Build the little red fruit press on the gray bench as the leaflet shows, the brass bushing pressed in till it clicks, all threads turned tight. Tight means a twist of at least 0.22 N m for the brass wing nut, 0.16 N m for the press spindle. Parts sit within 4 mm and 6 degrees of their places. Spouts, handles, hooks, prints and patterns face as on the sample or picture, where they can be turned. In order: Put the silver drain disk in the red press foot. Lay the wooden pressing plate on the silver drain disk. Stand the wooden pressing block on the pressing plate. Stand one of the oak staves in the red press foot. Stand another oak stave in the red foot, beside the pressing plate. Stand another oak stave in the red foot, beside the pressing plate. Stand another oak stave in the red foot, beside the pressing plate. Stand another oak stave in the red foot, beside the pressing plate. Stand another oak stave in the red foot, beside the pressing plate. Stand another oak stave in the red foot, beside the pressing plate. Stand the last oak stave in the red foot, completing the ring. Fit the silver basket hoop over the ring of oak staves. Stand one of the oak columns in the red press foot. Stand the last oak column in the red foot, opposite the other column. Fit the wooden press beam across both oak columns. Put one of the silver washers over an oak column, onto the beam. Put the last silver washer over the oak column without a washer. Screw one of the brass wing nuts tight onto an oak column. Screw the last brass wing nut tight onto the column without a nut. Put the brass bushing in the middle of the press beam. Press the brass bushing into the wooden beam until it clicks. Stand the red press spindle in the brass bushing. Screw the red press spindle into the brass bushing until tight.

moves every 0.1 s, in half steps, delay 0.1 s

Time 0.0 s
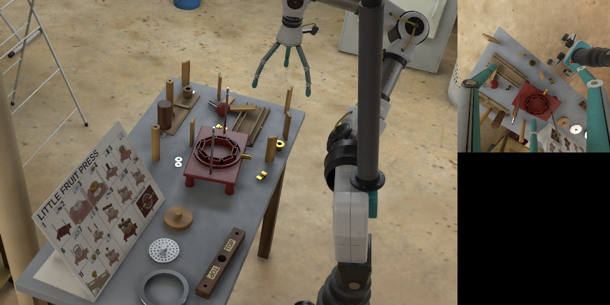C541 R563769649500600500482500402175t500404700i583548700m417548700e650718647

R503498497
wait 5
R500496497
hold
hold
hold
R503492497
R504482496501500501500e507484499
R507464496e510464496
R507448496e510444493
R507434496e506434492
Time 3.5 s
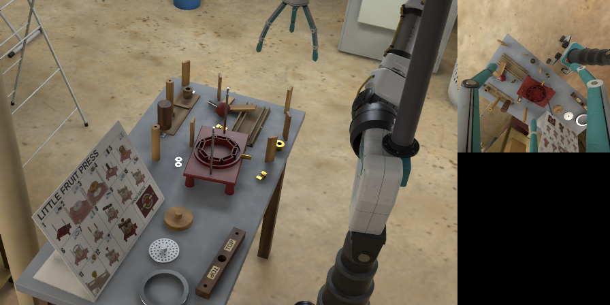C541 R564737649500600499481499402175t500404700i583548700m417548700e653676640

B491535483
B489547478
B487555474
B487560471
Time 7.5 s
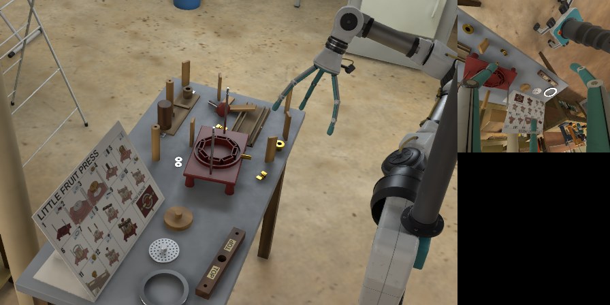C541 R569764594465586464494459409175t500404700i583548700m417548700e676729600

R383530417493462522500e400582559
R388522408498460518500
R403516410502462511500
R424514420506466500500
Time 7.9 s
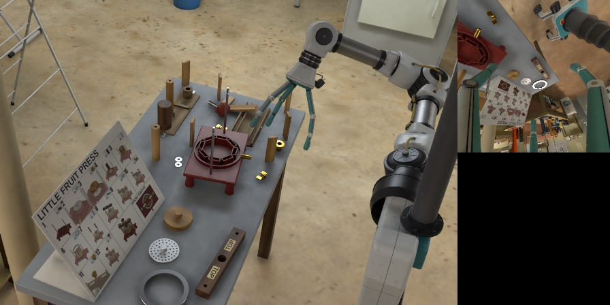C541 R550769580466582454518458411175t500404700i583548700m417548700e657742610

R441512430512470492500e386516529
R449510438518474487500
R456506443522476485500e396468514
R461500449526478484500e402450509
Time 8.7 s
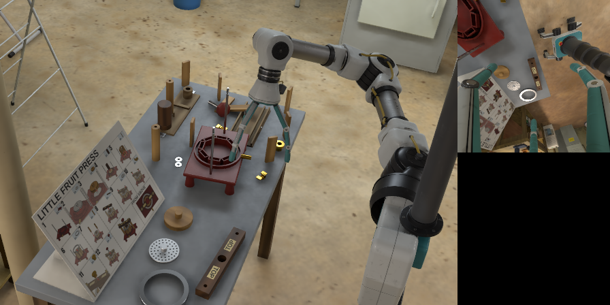C541 R536771564491595470538475411175t500404700i583548700m417548700e621733614

R481480485532492490500e441440483
R485480489530494491500e450440481
R488480492529494493500e458446481
R490482495527496494500e468452483
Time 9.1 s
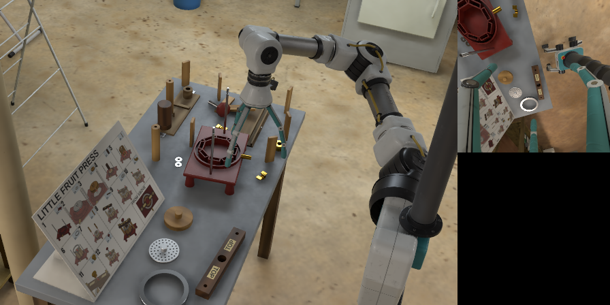C541 R533769564497599486541489409175t500404700i583548700m417548700e611722611

R493482498523498495500e475462485
R496484498519500497500e484470488
R497488500514500498500e492476491
R499490499e496488496
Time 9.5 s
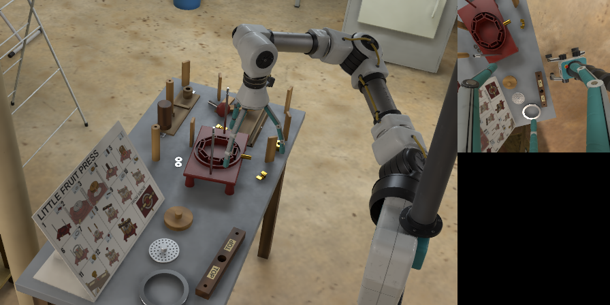C541 R532767565500600498541498409175t500404700i583548700m417548700e607716608

hold
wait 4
R503496494
R502496493
hold
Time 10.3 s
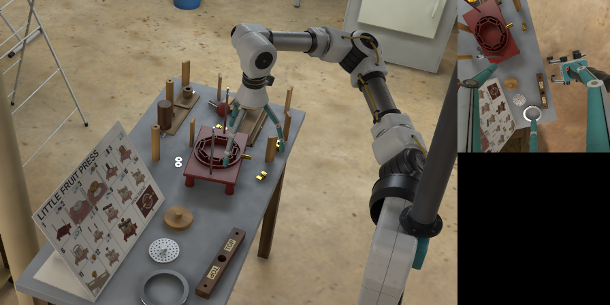C541 R532766565500600500541500409175t500404700i583548700m417548700e607715608

R502496493
hold
hold
hold
R491506490t500504500i497498500m503498500
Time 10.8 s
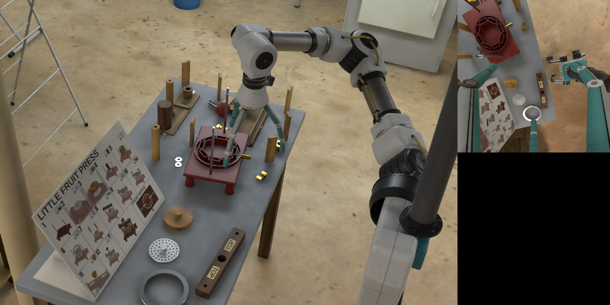C541 R532766564500600500541500409175t500404700i583548700m417548700e606715608

R477518483t500509500i492495500m508495500
R457538471t500512500i490494500m510494500
R438554462500502500500t500511500i490495500m510495500
R420574449t500511500i490495500m510495500
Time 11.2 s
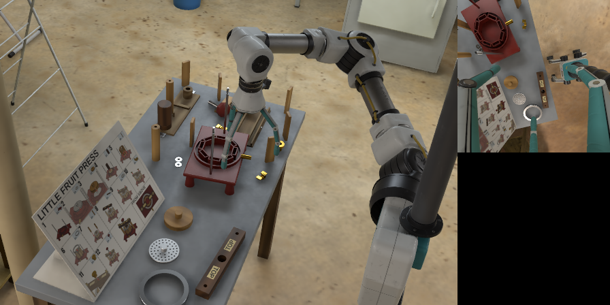C541 R528770562500600499541499409157t500415700i574542700m426542700e600716606

R405588441501504501500t500511500i490495500m510495500
R397598435501504501500t500511500i491494500m509494500e401524463
R395602433501506501500t500511500i491494500m509494500e400524456
R397606435t500511500i491494500m509494500
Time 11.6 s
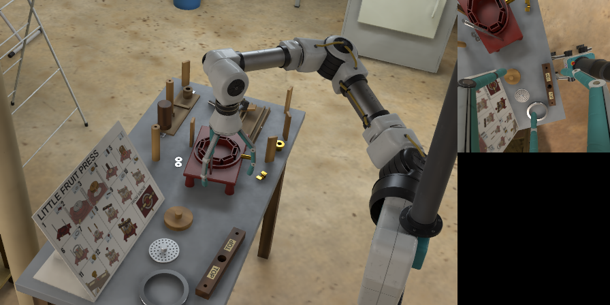C541 R512785553501600500539500408129t500430700i561535700m439535700e583719600

R399608435500506503500t500511500i490495500m510495500
R401610436t500511500i490495500m510495500
R403612439500504503500t500511500i490494500m510494500
R409616442500504503500t500512500i490494500m510494500
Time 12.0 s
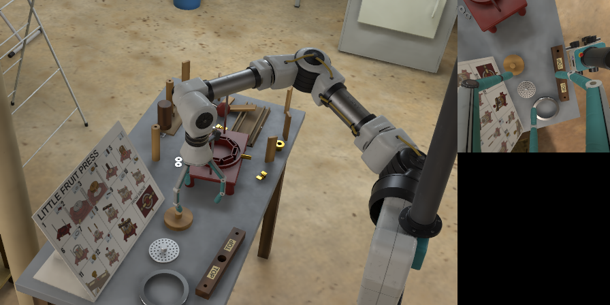C541 R495803543501600500537500407100t500444700i549529700m451529700e566726590

R416618447500504503500t500512500i490494500m510494500
R432612456500504503500t500512500i490494500m510494500
R452600468t500512500i490494500m510494500
R474578481t500512500i489494500m511494500
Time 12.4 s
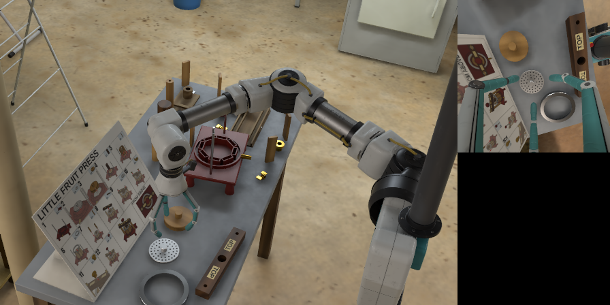C541 R481822535501600500535500406070t500460700i537521700m463521700e555736581

R489554488t500513500i489494500m511494500
R496530496t500511500i489494500m511494500
R500514497t500506500i495497500m505497500
Rt500503500i495497500m505497500
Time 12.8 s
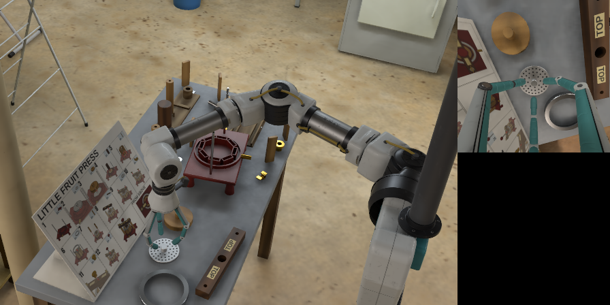C541 R478832533500600500534500406038t500476700i522513700m478513700e553741579

Rt500506498i493496498m507496498
Rt500501500i498499500m502499500
Rt500499500
hold
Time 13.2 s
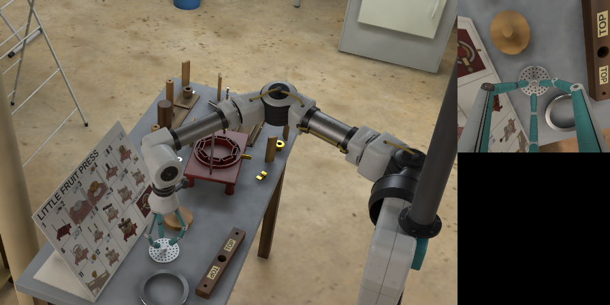C541 R478832533500600500534500406033t500477699i520511700m480511700e553741579

hold
R503514497
R503530497t500503500i497498500m503498500
R503544497t500505500i495497500m505497500
R503542497
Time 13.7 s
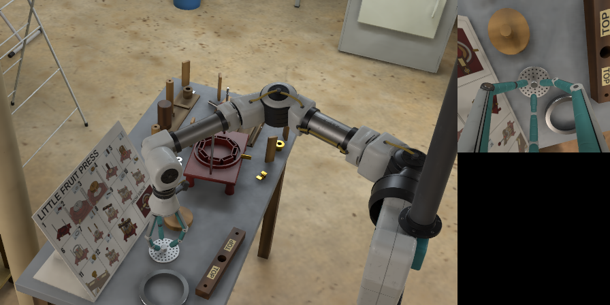C541 R479836533500600500534500406027t500480699i517510700m483510700e553743579

R503530497t500505500i495497500m505497500
Rt500505500i495497500m505497500
Rt500505500i495497500m505497500
R501504499501502499500t500505500i495497500m505497500
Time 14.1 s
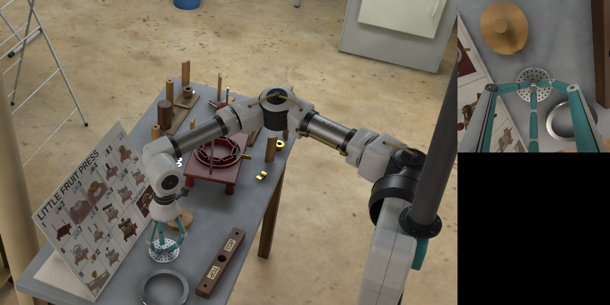C541 R479839533500600500534500406016t500486700i512507700m488507700e553745579

Rt500501499i498499499m502499499
Rt500505498i493496497m507496497
Rt500509496i488493495m512493495
Rt500511496i485492494m514492494
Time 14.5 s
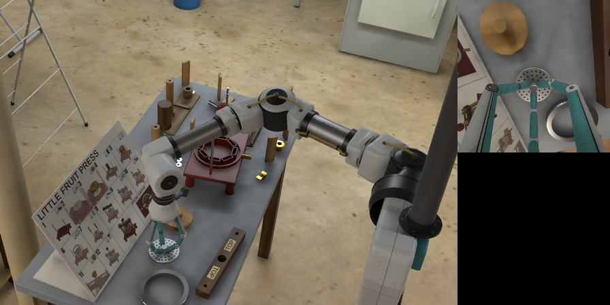C541 R479840533500600500533500406013t500487699i511506699m489506699e552745579

Ri486492495m514492495
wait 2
R503488500
R503468500
R504436504
R505404509e512450513
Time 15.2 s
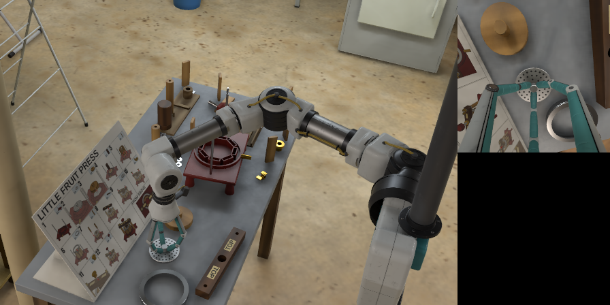C541 R479838533500600500533500406013t500487699i511506699m489506699e553743579

R509374522e522436521
R517356536e536426530
R523346555
R530346565
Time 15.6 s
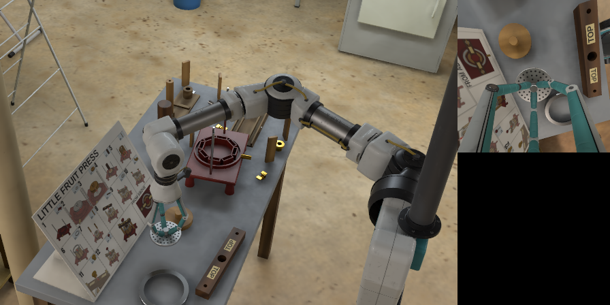C541 R481814539500600500533500406013t500487699i511506699m489506699e558731584

R532352579
R536358589
R541366601
R545374608
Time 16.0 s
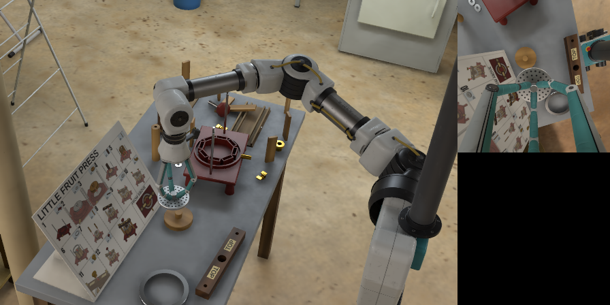C541 R487791554500600500533500406013t500487699i511506699m489506699e568721591

R547384617500502500500
R550394622
R553406631
R555418637e567476531
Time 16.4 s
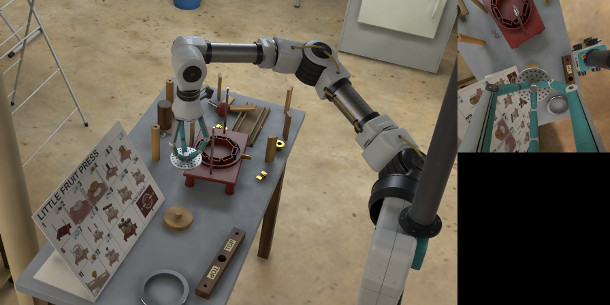C541 R494775571500600500533500406013t500487699i511506699m489506699e580716597

R556438644
R559458647
R559490647t500510497i485493494m513491494
R556518641501502499500
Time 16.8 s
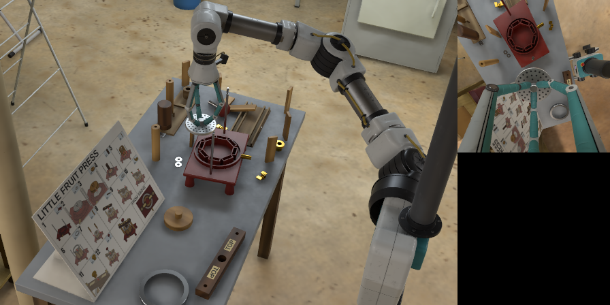C541 R503765596500600499533499406013t500487699i511506699m489506699e591714603

R551556630
R545588614
R539618592
R531638572
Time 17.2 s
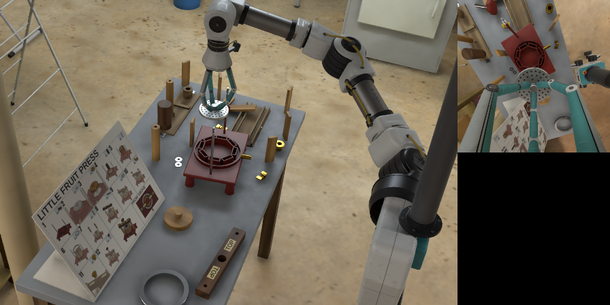C541 R511775617500600499532499405013t500487699i511506699m489506699e599722608

R523652552e527562521
R516654535e518558516
R512642519
R507622507
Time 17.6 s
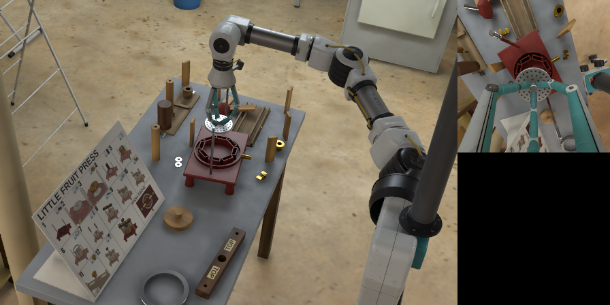C541 R515801627501600500532499405013t500487699i511506699m489506699e603731611

R504592502
R501566499
R500536497
R502514496i486492495m513491495
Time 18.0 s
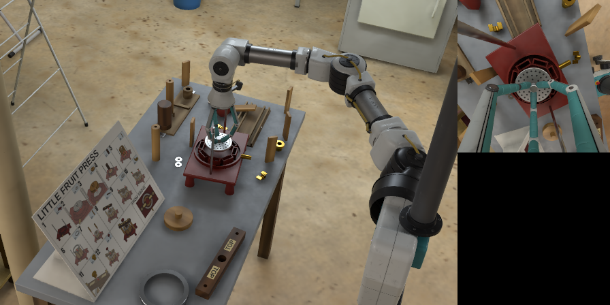C541 R515817628500600500532500405013t500487699i511506699m489506699e603736611

R502502496
hold
hold
hold
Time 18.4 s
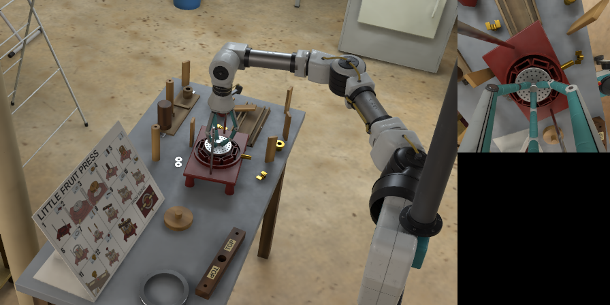C541 R515818628500600500532500405013t500487699i511506699m489506699e603737611

hold
R502496496
R502496493
R503500492
R503504492
R503508494
R502510496
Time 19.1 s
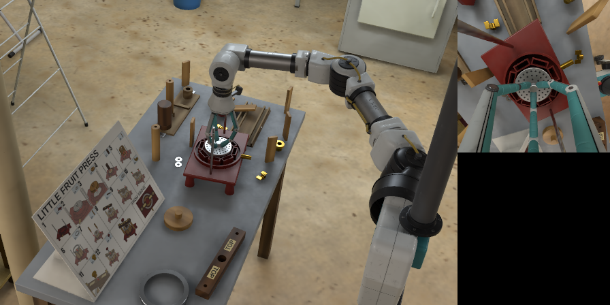C541 R516819627500600500532500405013t500487699i511506699m489506699e603737611

R500510497
R500510497
R502512496
R502512496
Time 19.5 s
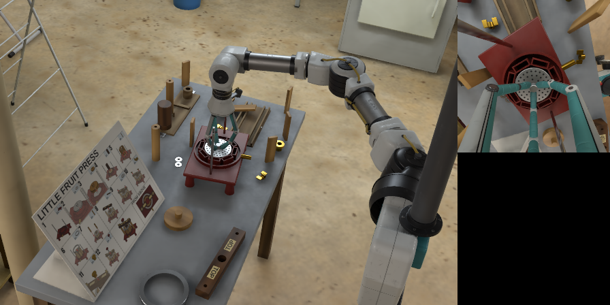C541 R515822627500600500532500405013t500487699i511506699m489506699e603738611

R502512496
R503510497
R503510497t500506499i492495497m508495497
R501506499t500501500i499499500m501499500
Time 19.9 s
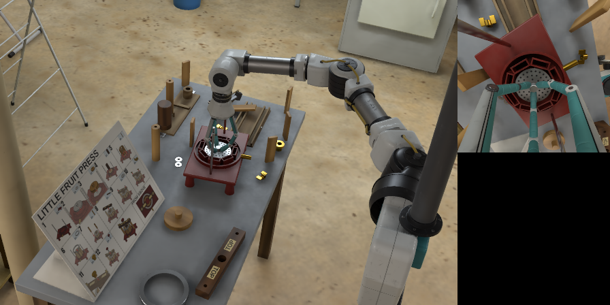C541 R516824627500600500532500405013t500487699i511506699m489506699e603739612

R500504497t500499500i501501500m499500500
R502496496t500499499i501501500m499501500
Rt500498500i502501500m498501500
Rt500498500i502502500m497501500
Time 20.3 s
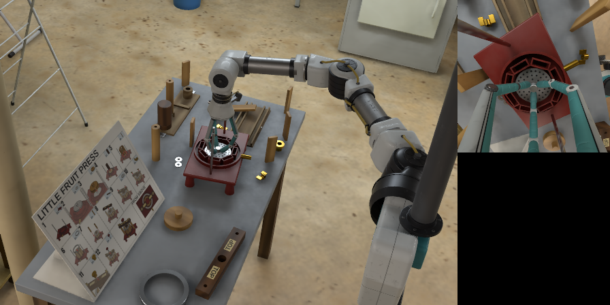C541 R516825627500600500532500405017t500485699i513507699m487507699e603739612

Rt500493500i507504500m492504500
Rt500494500i506504500m493504500
Rm496503500
R500498497
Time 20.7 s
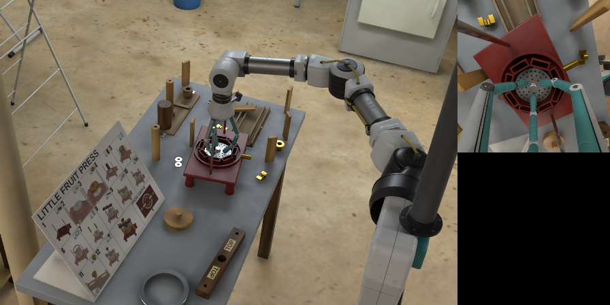C541 R516825627500600500532500405032t500478699i520511699m480511699e603739612

hold
R500496497
hold
R500492497
R502478496
R502460496t500498500i501501500m498501500
R500428494
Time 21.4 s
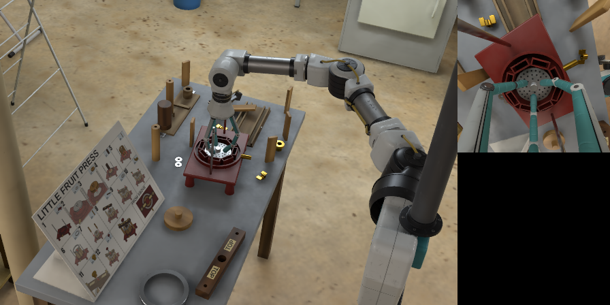C541 R516822627500600500532500405033t500478699i520512700m480511699e603738612

R499398493m499501500
R494368481i501500500
R489348467
R480342445
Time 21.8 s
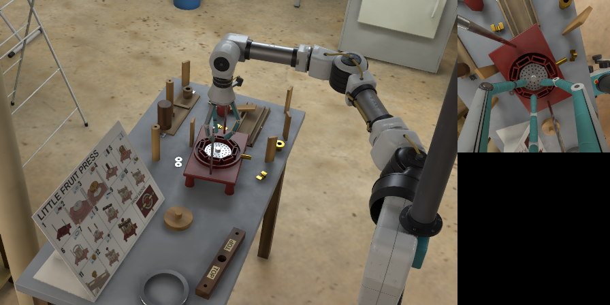C541 R514803625500600500532500405035t500476699i521512700m479512699e603732611

R471346427e464440479
R460364403e453442473
R453382383e445442467
R446414368500498500500
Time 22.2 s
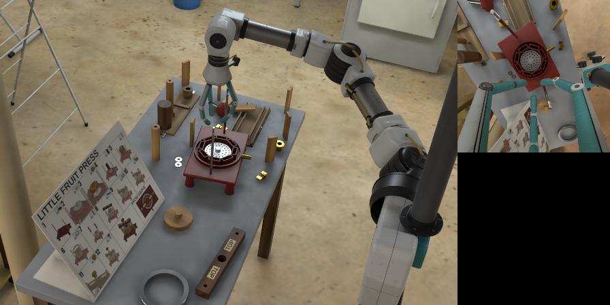C541 R508780611500600500532500405035t500476699i521512700m479512699e596722607

R439444357
R438484356
R439520357
R445562366
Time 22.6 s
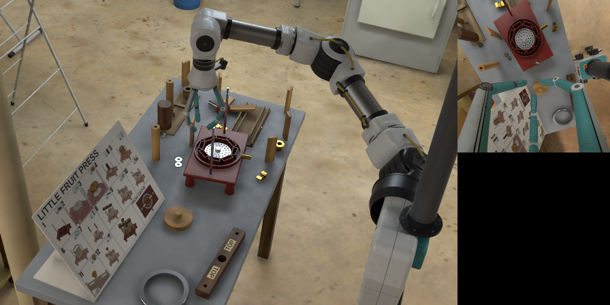C541 R498775588500600500533500405035t500476699i521512700m479512699e585718601

R448592379
R458622398500498500500
R465640418
R476652438e462562489
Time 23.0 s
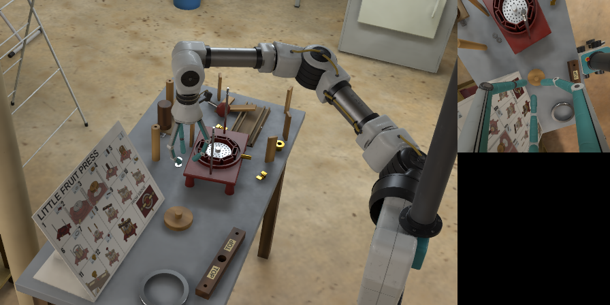C541 R490793570501600501533500406035t500476699i521512700m479512699e574724596

R482658454e471566492
R491648470
R495630480
R499598490
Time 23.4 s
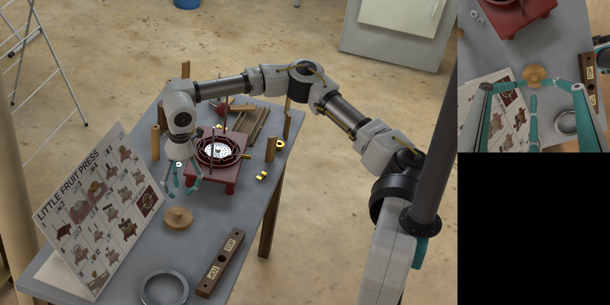C541 R487818564501600501533500406035t500476699i521512700m479512699e570734595

R500570494
R500538497
R503518497
hold
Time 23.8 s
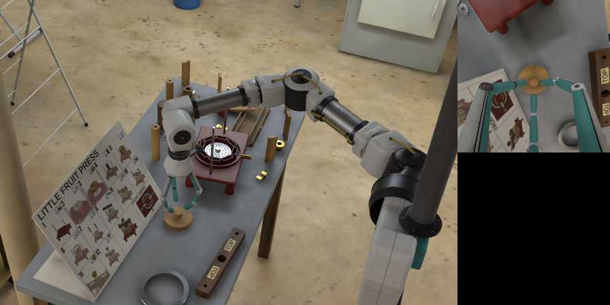C541 R487828564500600500533500406035t500476699i521512700m479512699e569739595

hold
hold
hold
R500498497
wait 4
R501498499
R503498500
hold
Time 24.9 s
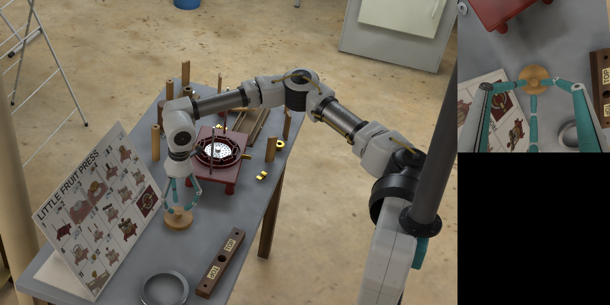C541 R487828564500600500533500406035t500476699i521512700m479512699e569739595

hold
hold
R503514497
R503532497t500502500i497499500m502499500
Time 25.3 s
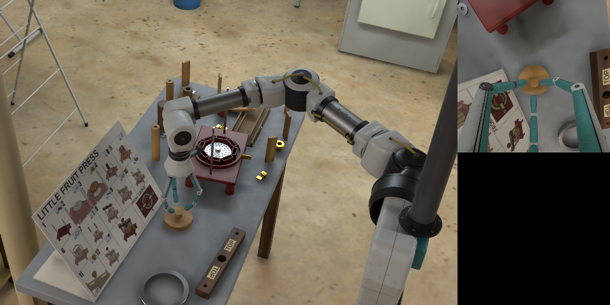C541 R487829564500600500533500406035t500476699i521512700m479512699e569739595

R504546499t500504500i495498500m504498500
R503546500i495497500m504498500
R501530499t500504500i496497500m504498500
Rt500504500i496497500m504497500
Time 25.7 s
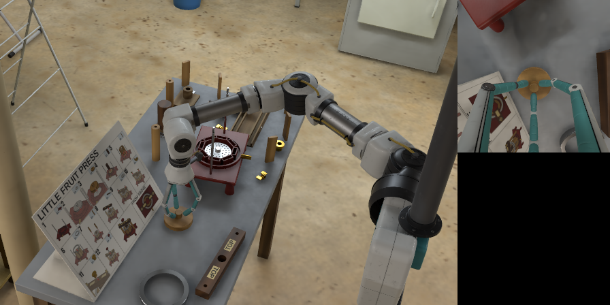C541 R487836564500600500533500406025t500480699i516509700m483510699e569743595

Rt500504500i496497500m504497500
Rt500504500i495498500m504498500
R501498499t500504501i499500500m500501500
Rt500501500i497499499m502499499
Rt500504498i491495497m509495497
Rt500508496i485491494m515491494
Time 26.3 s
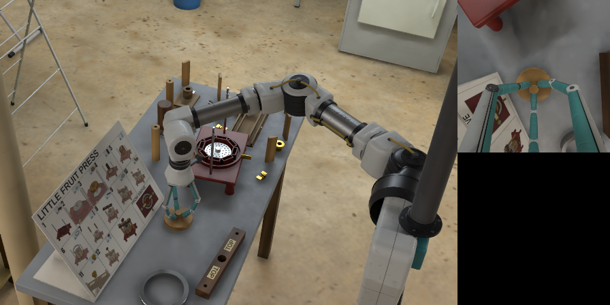C541 R487837564500600500533500406018t500485699i513507700m486508699e569743595

Rt500511496i483490493m517490494
Rm516491494
R502498496m516492494
Ri484492494
R502490496
R501476499
